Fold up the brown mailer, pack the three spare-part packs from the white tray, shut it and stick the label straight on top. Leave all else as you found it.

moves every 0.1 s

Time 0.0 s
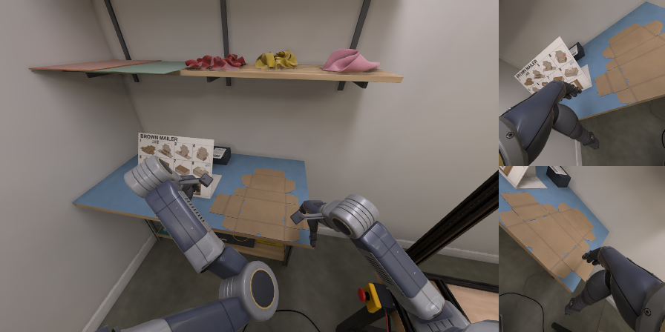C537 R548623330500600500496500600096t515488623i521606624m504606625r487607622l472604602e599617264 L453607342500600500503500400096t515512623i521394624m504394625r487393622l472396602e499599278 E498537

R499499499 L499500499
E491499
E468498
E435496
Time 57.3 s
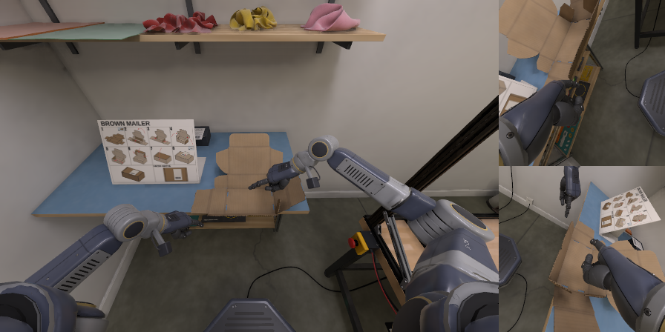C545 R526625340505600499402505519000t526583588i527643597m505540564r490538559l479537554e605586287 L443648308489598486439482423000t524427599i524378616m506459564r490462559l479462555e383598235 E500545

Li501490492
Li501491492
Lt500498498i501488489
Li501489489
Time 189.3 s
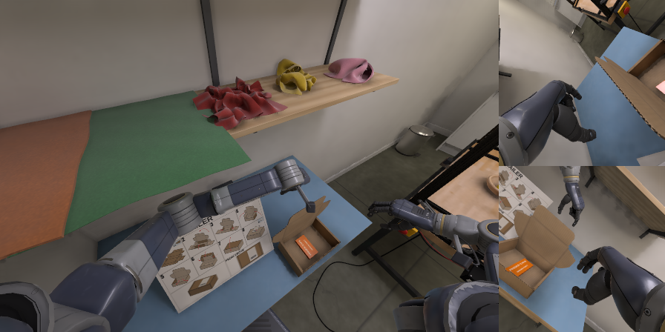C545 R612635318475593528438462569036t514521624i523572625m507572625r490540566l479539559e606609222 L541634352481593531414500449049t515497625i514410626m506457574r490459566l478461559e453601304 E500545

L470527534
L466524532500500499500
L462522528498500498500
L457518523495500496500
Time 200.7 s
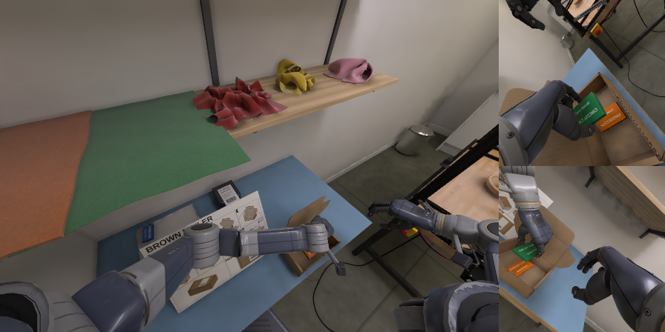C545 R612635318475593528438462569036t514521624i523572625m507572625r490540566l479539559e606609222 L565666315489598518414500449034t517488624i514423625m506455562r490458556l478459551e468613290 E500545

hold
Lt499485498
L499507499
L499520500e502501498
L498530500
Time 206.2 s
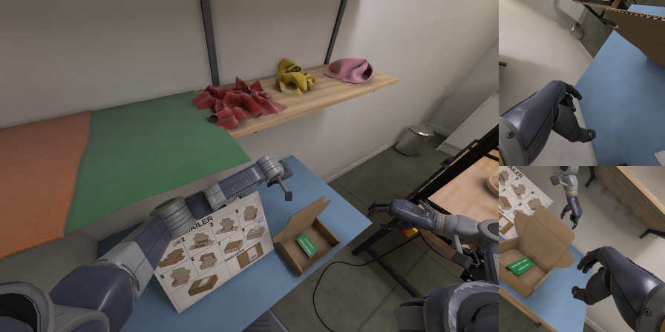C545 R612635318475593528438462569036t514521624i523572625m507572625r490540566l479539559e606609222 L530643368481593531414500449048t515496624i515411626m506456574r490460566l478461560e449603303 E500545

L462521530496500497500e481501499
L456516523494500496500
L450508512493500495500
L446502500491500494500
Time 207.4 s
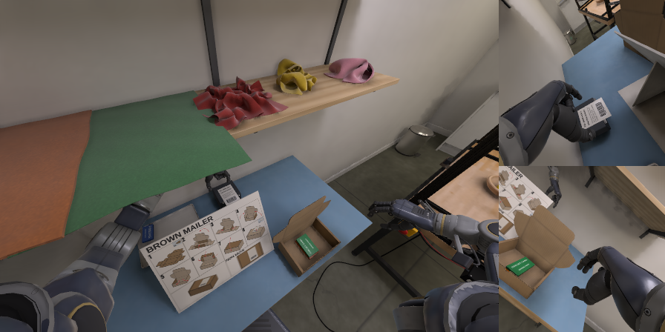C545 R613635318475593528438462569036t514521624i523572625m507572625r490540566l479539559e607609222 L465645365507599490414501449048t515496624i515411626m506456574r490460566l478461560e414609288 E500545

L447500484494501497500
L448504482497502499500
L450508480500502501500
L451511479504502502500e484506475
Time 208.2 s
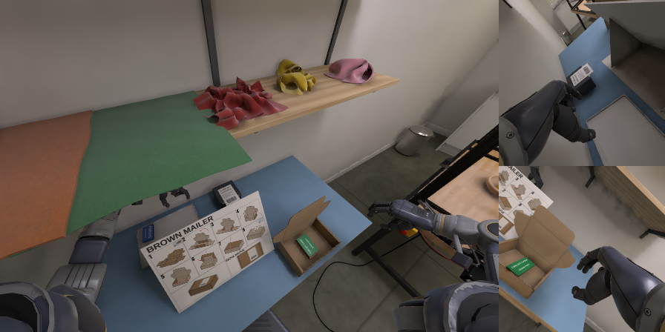C545 R613635318475593528438462569036t514521624i523572625m507572625r490540566l479539559e607609222 L421654349503600499411502455048t515496624i515411626m506456574r490460566l478461560e402615267 E500545

L453515478507503504500e494505476
L453514478507503505500
L452514477507503505500
L452514477507503504500
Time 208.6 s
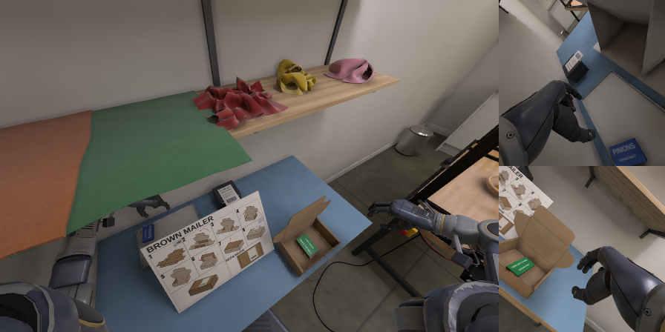C545 R613635318475593528438462569036t514521624i523572625m507572625r490540566l479539559e607609222 L400661340496599510409501459048t515496624i515411626m506456574r490460566l478461560e400617256 E500545

L453516478507503504500
L456519480507503504500
L470531486505502503500
L484540493
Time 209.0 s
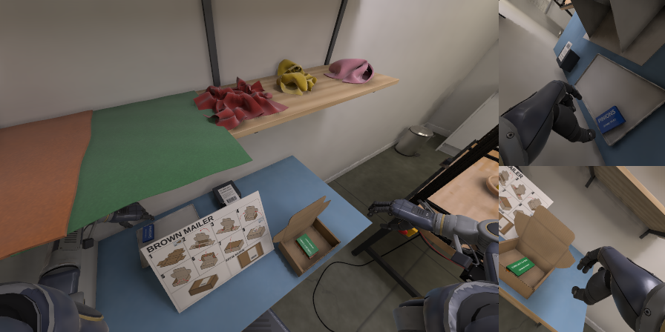C545 R613635318475593528438462569036t514521624i523572625m507572625r490540566l479539559e607609223 L384672333493598519408501462048t515496624i515411626m506456574r490460566l478461560e399618252 E500545

L494528497
L499509499
hold
hold
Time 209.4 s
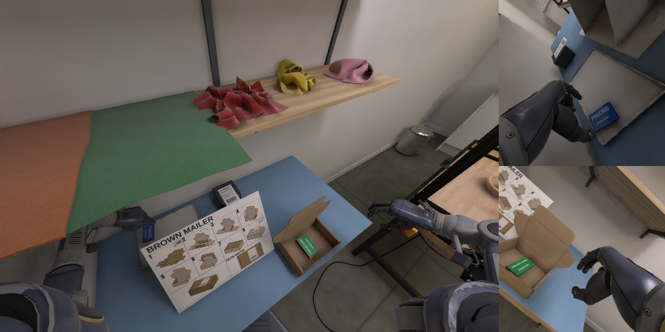C545 R613635318475593528438462569036t514521624i523572625m507572625r490540566l479539559e607609222 L383677333492598519407500462048t515496624i515411626m506456574r490460566l478461560e400618253 E500545

L499512498t501496500i500504500e499499501
L498526498t501495500e500499504
L498528498t500495500i500504500
L499524499501500500500t500497500i500502500
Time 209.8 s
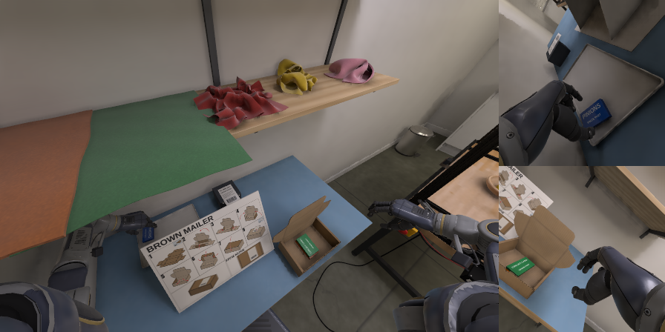C545 R613635318475593528438462569036t514521624i523572625m507572625r490540566l479539559e607609223 L382687332492598519407500462041t515492624i515415626m506456574r490460566l478461560e400618255 E500545

L499521499t500492500i500508500m500500498r500500498l500499498
L500517499t500498500i500502500m500500499r500500501l501500500
L500509499t500501500i500499500m500500501r500500501
Lm500500501r500500501
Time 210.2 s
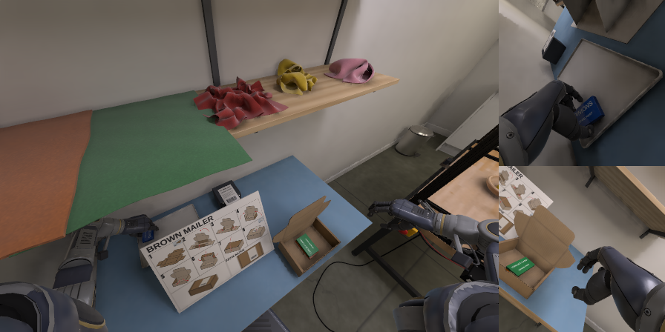C545 R613635318475593528438462569036t514521624i523572625m507572625r490540566l479539559e607609222 L382693332492598520407500462038t515489624i515417626m506457574r490460566l479461560e401618257 E500545

hold
hold
Lt500496500i500504500
Lt500494500
Li500505500
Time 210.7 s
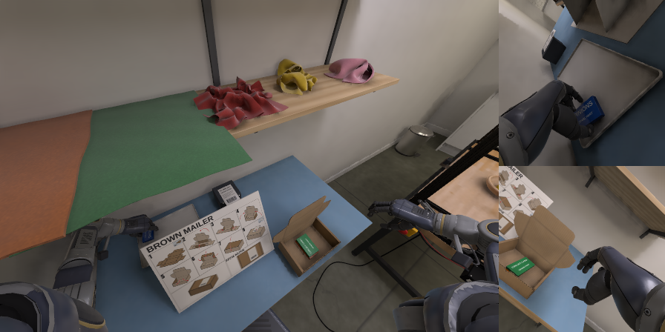C545 R613635318475593528438462569036t514521624i523572625m507572625r490540566l479539559e607609223 L382693332492598520408500462034t515487624i515420626m506456574r490460566l479461560e401618257 E500545

Lt500496500i500505500
Lt500497500i500505500
Lt500497500i500505500
Lt500496500i500506500
Lt500501500i500501500
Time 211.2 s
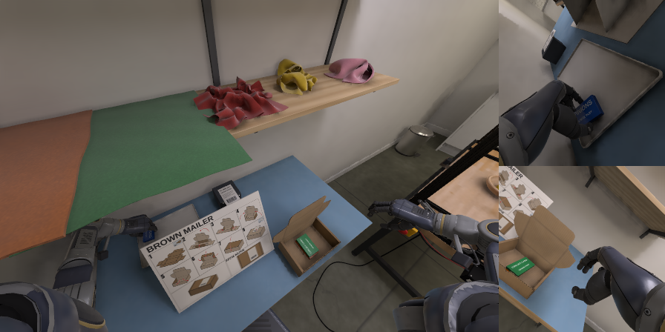C545 R613635318475593528438462569036t514521624i523572625m507572625r490540566l479539559e607609223 L382693332492598520408500462029t515484625i515425626m506456574r490460566l479461560e401618257 E500545

Lt500495499i500506499m500500499r500500499l500500499
Lt501489499i501511498m500500497r500500497l500500498
Lt501484498i501514497l501500497
Lm500500497r500500497
Lt501484497i502516497m500500497r500500497l501500497
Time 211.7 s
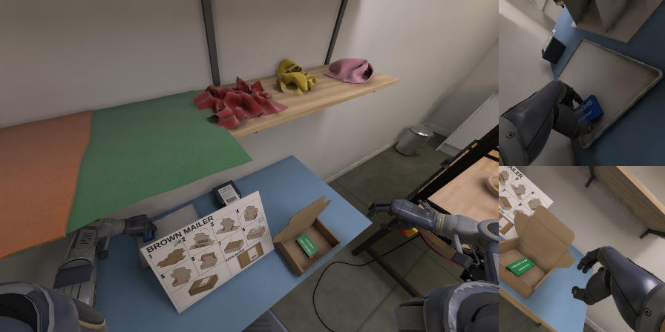C545 R613635318475593528438462569036t514521624i523572625m507572625r490540566l479539559e607609223 L382693332492598520408500462026t515482625i515427625m506456570r490460563l480461557e401618257 E500545

Lm500500497r500500497
Lm500500497r500500497l500500498
L500498499m500500497r500500497l500500498
L500490499
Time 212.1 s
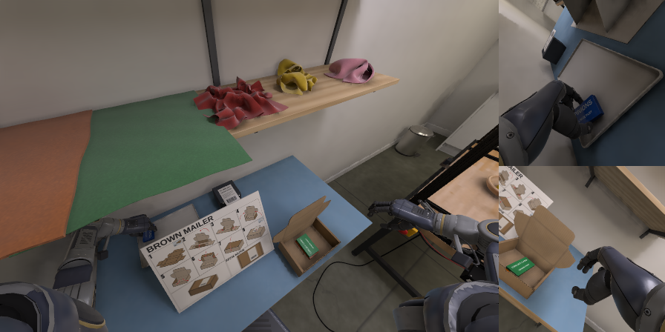C545 R613635318475593528438462569036t514521624i523572625m507572625r490540566l479539559e607609222 L382692332492598519408500462026t515482624i515427626m506456567r491460559l479461554e401618257 E500545

L500480499m500500497r500499498l500499498
L500467499
L501458499
L506456501499499500500m500499498r499499499l500499499e494497490
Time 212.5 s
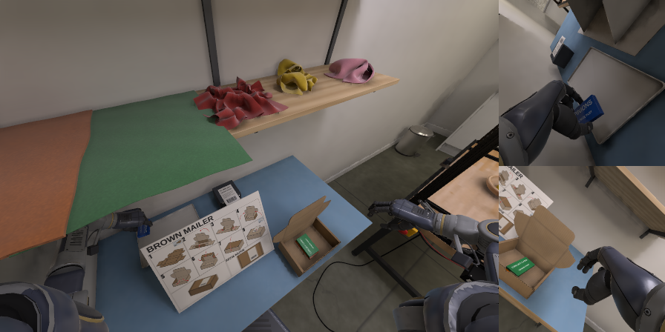C545 R613635318475593528438462569036t514521624i523572625m507572625r490540566l479539559e607609223 L383677333492598520408500462026t515482624i515427626m506456564r491459558l479460552e400618253 E500545

L514458504498499499500
L527465509496499498500
L539472513495498497500r500499499l500499499
L545476515494497497500
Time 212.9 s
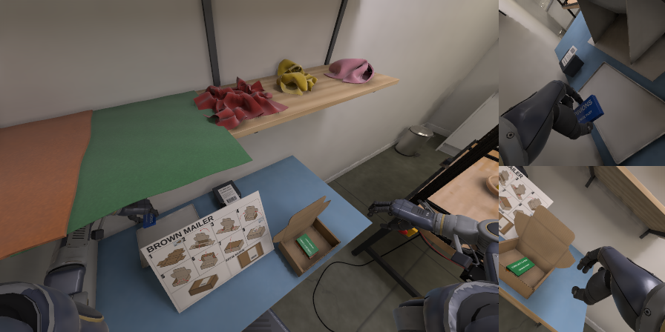C545 R613635318475593528438462569036t514521624i523572625m507572625r490540566l479539559e607609223 L396663337494599513409500459026t515482624i515427626m506455563r490458557l478459551e400618252 E500545

L547477515494497496500
L547478515494497496500r500498499e502498514
L546478516495497497500
L545478516495498497500
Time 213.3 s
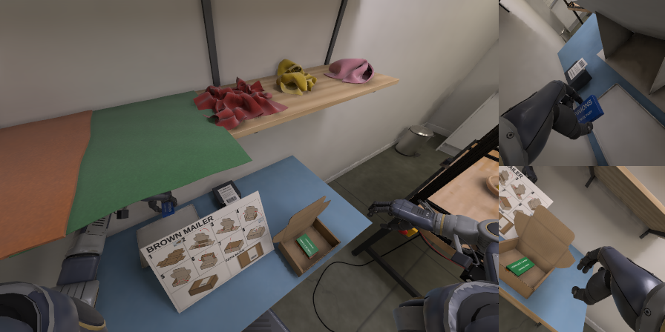C545 R613635318475593528438462569036t514521624i523572625m507572625r490540566l479539559e607609222 L414655343498600505410500456026t515482624i515427626m506455563r490457556l478458551e402618258 E500545

L546478515494498496500
L546478515494497496500
L546478515495497497500
L546479515495497497500e504489527
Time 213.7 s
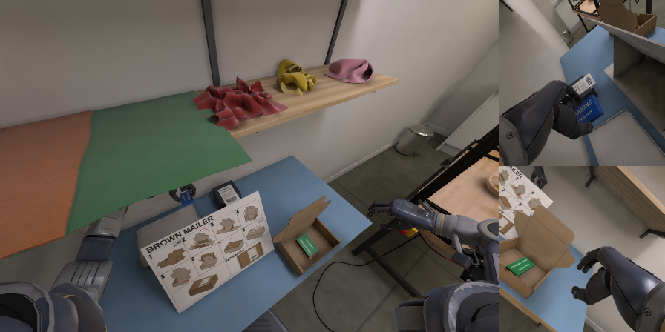C545 R613635318475593528438462569036t514521624i523572625m507572625r490540566l479539559e607609222 L438644350503600495412500452026t515482624i515427626m506455563r490457556l478458551e404615269 E500545

L546480515495497497500e505488528
L547484516497498498500e510491527
L549489515500498499500e514494525
L550497515503498501500e516497520
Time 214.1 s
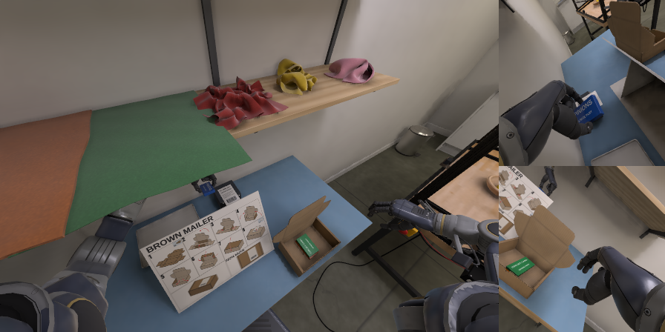C545 R613635318475593528438462569036t514521624i523572625m507572625r490540566l479539559e607609222 L459638357505600491414500449026t515482624i515427626m506455563r490457556l478458551e408611280 E500545

L551504514506499503500e519499518
L551509513508500504500e520500515
L550512513510500505500
L549515513510500506500
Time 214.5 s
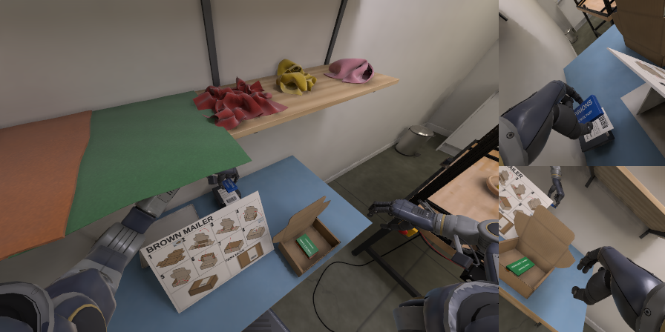C545 R613635318475593528438462569036t514521624i523572625m507572625r490540566l479539559e607609222 L482643364498600503414500449026t515482624i515427626m506455563r490457556l478458551e416611288 E500545

L549515512510500506500
L549514512511500505500
L550512512512500506500
L551508508513500507500e530493517
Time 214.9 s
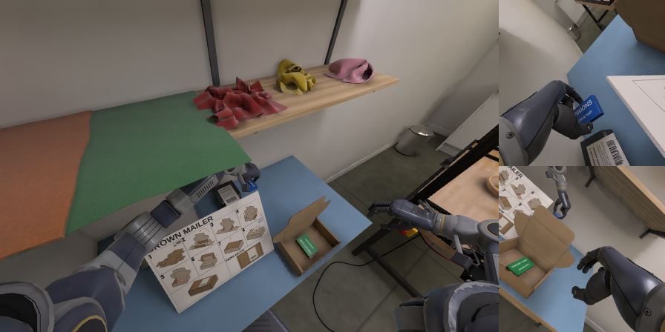C545 R613635318475593528438462569036t514521624i523572625m507572625r490540566l479539559e607609222 L504649370489598518414500449026t515482624i515427626m506455563r490457556l478458551e429610295 E500545

L552501502514500508500
L549491494516500509500
L546483486516500509500
L540476477513500507500
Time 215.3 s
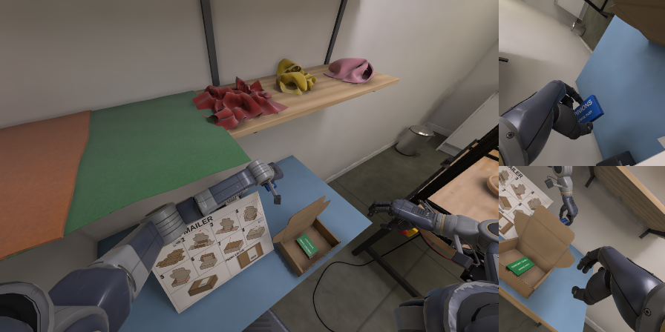C545 R612635318475593528438462569036t514521624i523572625m507572625r490540566l479539559e606609222 L525644367477589538414500449026t515482624i515427626m506455563r490457556l478458551e442606300 E500545

L534473469509500505500
L524472463
L517471459500500500500
L513470457497500498500e509494503
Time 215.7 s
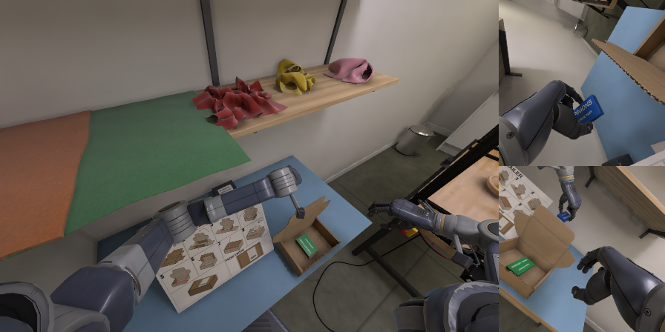C545 R612635318475593528438462569036t514521624i523572625m507572625r490540566l479539559e606609222 L535631351475587542414500449026t515482624i515427626m506455563r490457556l478458551e450605301 E500545

L512471456496500497500e511493504
L512472455495500497500e514494503
L514475455495500498500e520493503
L522482458
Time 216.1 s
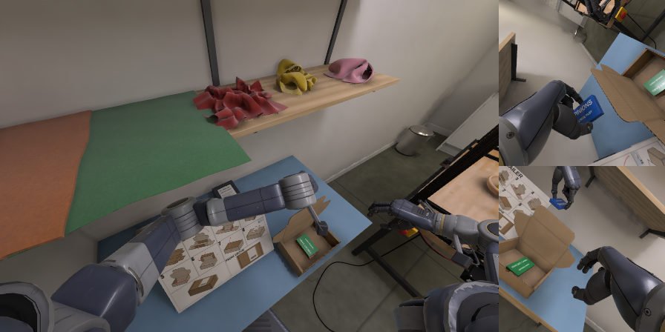C545 R612635318475593528438462569036t514521624i523572625m507572625r490540566l479539559e607609222 L542620331479590537414501448026t515482624i515427626m506455563r490457556l478458551e456602303 E500545

L531492461
L539502465501500501500
L542512471502500502500
L537523477
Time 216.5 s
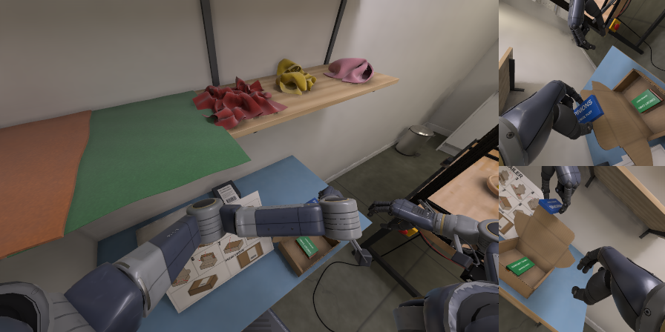C545 R612635318475593528438462569036t514521624i523572625m507572625r490540566l479539559e606609222 L559623318476589538414500448026t515482624i515427626m506455563r490457556l478458551e473599300 E500545

L529532482499500499500
L515542491495501496500e502513489
L502550498492501494500e487519492
L496553502491500494500
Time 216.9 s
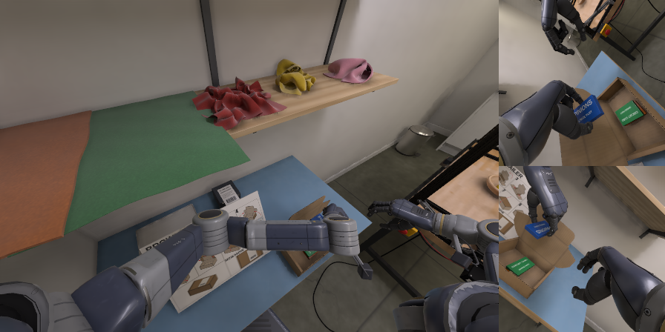C545 R612635318475593528438462569036t514521624i523572625m507572625r490540566l479539559e606609222 L565643314481593531414499449026t515482624i515427626m506455563r490457556l478458551e475605295 E500545

L496554503491500494500
L498553502491500493500
L498549502492500494500
L498530501495500496500
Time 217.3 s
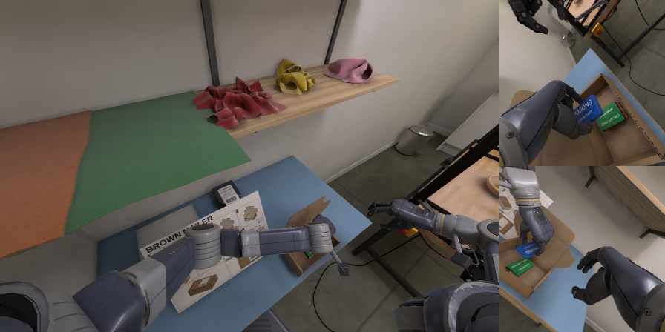C545 R612635318475593528438462569036t514521624i523572625m507572625r490540566l479539559e606609222 L565663315488597520414500448026t515482624i515427626m506455563r490457556l478458551e469613289 E500545

hold
L498499499
hold
L499502499
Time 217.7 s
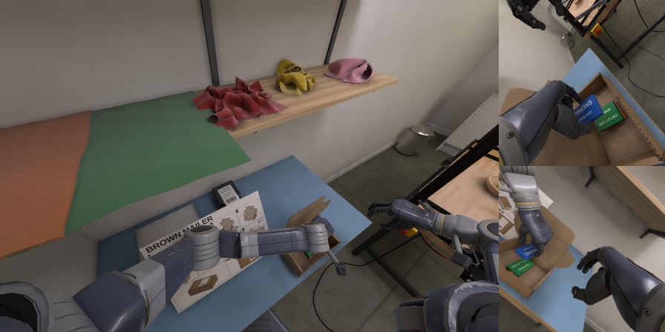C545 R612635318475593528438462569036t514521624i523572625m507572625r490540566l479539559e606609222 L565666315489598518414500448026t515482624i515427626m506455563r490457556l478458551e468614289 E500545

L499516499501501501500
L499531500502501501500e505502496
L499538500501500500500
L498536501499500499500
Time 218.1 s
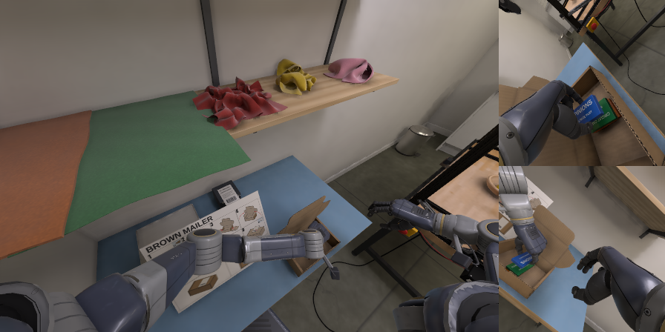C545 R612635318475593528438462569036t514521624i523572625m507572625r490540566l479539559e606609222 L564679315488597519414500449026t515482624i515427626m506455563r490457556l478458551e470615287 E500545

L498528501499500498500
L499519500
L499510499
L499502498500500500500
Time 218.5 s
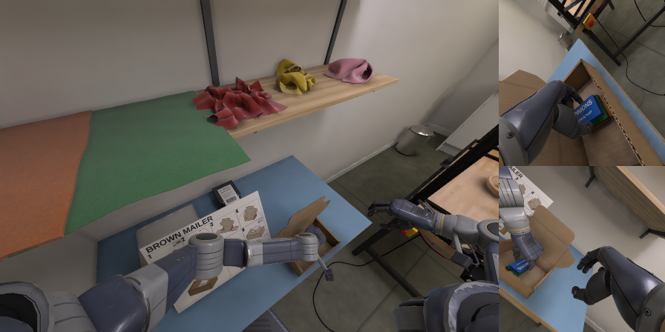C545 R612635318475593528438462569036t514521624i523572625m507572625r490540566l479539559e606609222 L564687316490598518414500449026t515482624i515427626m506455563r490457556l478458551e471617285 E500545

hold
hold
Lt500489498i501512497
Lt500496500i500504500
Lt500501500i500499500
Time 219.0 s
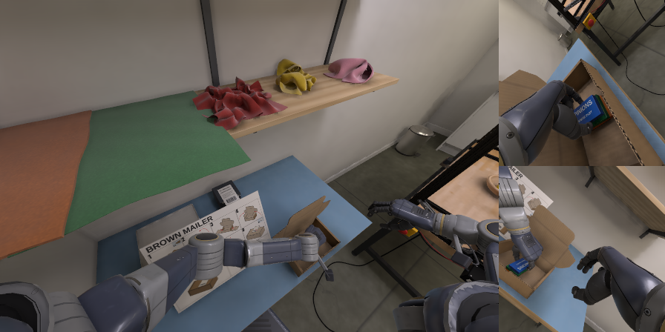C545 R612635318475593528438462569036t514521624i523572625m507572625r490540566l479539559e606609222 L564687316489598518414500449028t515483624i515426626m506455563r490457556l478458551e471617285 E500545

Lt500502500i500498500
Lt500503500i500497500
Lt500504500i500496500
Lt500511500i500488500m500501505r500502504l500501504
Lt500512500i500485500m500502507l500501503
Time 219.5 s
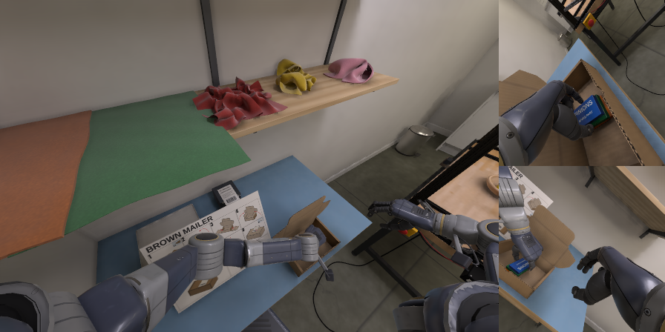C545 R612635318475593528438462569036t514521624i523572625m507572625r490540566l479539559e606609222 L564687316489598518414500449036t515489625i515419626m506456564r490457556l478459551e471617285 E500545

Lm500502508r500502507l501502505
Lm500500506r500501504l500500503
Lm500499504r500500504l500500503
Lm500499503r500500502l500500503
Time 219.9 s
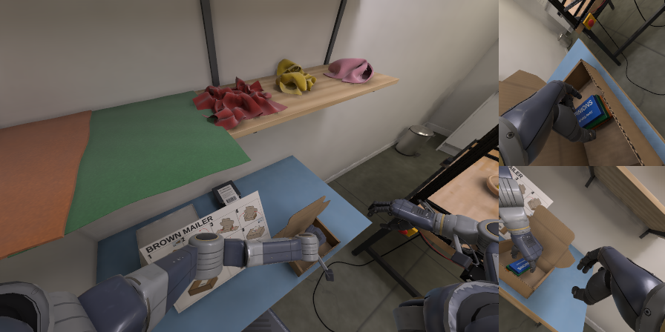C545 R612635318475593528438462569036t514521624i523572625m507572625r490540566l479539559e606609222 L564687316489598518414500449051t515498625i515408626m506457572r490459563l478460556e471617285 E500545

Lr500500502l500500502
Lr500500502
L499495499l501500501
L500476498r500501501
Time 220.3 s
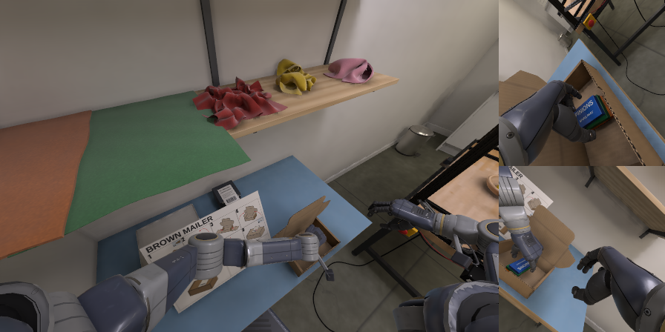C545 R612635318475593528438462569036t514521624i523572625m507572625r490540566l479539559e606609222 L564685315489598518414500449051t515498624i515408626m506457574r490459566l478460559e471617285 E500545

L501456496501500500500
L501446494501500501500l500501501e498490513
L502445493e502487514
L503445493e506486512
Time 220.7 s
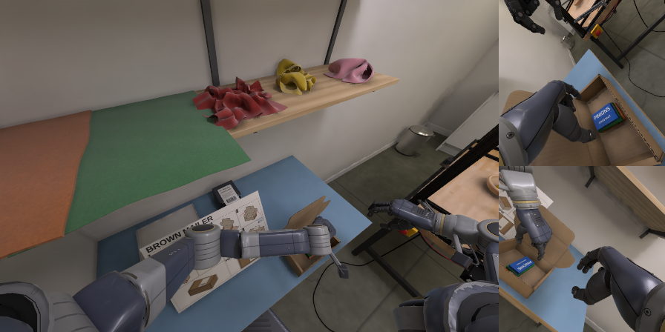C545 R612635318475593528438462569036t514521624i523572625m507572625r490540566l479539559e606609222 L566662313489598519414500449051t515498625i515408626m506457574r490460566l479461560e469614289 E500545

L504446492e509485511
L504446491e511483511
L503450491e513482510
L502468494
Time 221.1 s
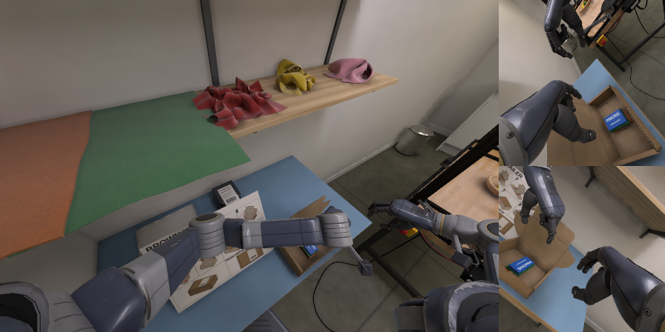C545 R612635318475593528438462569036t514521624i523572625m507572625r490540566l479539559e606609222 L567642310489598519414500449051t515498625i515408626m506457574r490460566l479461560e473607294 E500545

L500489497
hold
hold
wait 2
B499499501
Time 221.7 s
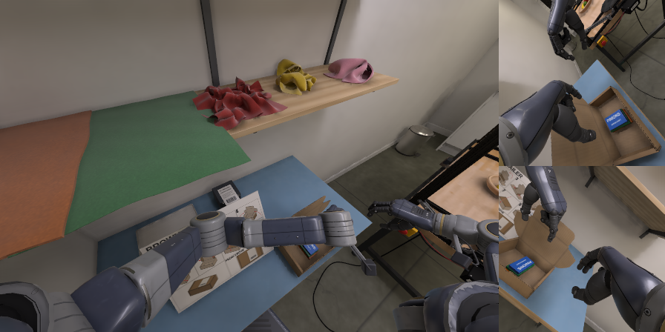C545 R612635318475593528438462569036t514521624i523572625m507572625r490540566l479539559e606609222 L568639310489598519414500449051t515498625i515408626m506457574r490460566l479461560e474606294 E500545

B498495503
L499499499501500500500 B495488507
B492482511
L502500498 B490476515
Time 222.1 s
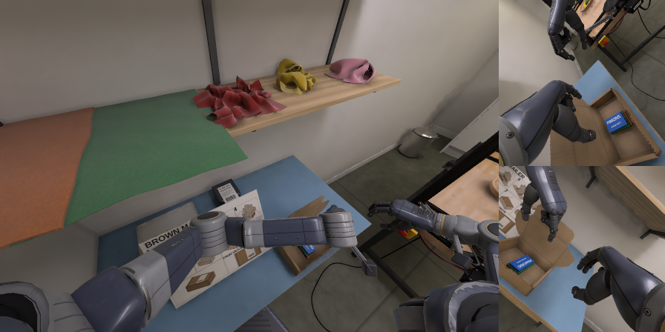C545 R613635318475593528438462569036t514521624i523572625m507572625r490540566l479539559e606609222 L568639310489597520414500449051t515498625i515408626m506457574r490460566l479461560e474606294 E500545

B488470518
B486465522
B484461525
B482456527
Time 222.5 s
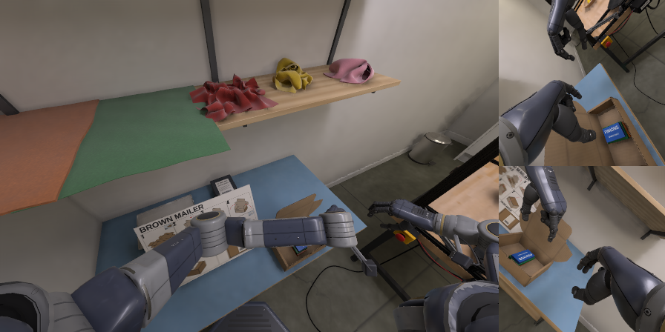C545 R613635318475593528438462569036t514521624i523572625m507572625r490540566l479539559e604609222 L568639310489597520414500449051t515498625i515408626m506457574r490460566l479461560e473606295 E500545

B480452529
B479449532
B478446534
B477443535
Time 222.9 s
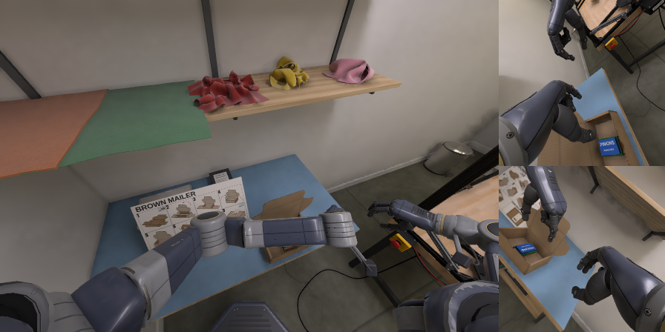C545 R613635318475593528438462569036t514521624i523572625m507572625r490540566l479539559e604609223 L568639310489597520414500449051t515498625i515408626m506457574r490460566l479461560e472606296 E500545

B476441536
B476440537
B476440537
B476440537
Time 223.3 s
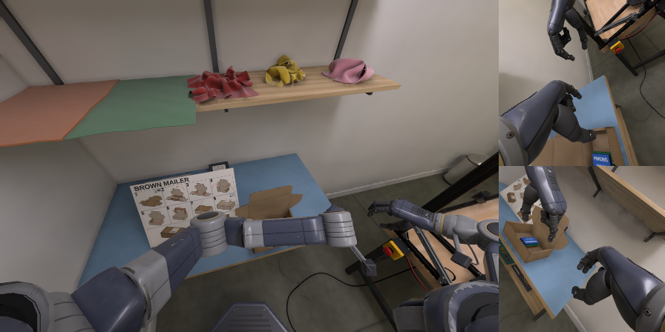C545 R612635318475593528438462569036t514521624i523572625m507572625r490540566l479539559e603609223 L568639310488597520414500449051t515498625i515408626m506457574r490460566l479461560e472606296 E500545

B477441536
B477443535
B478445534
B479448533
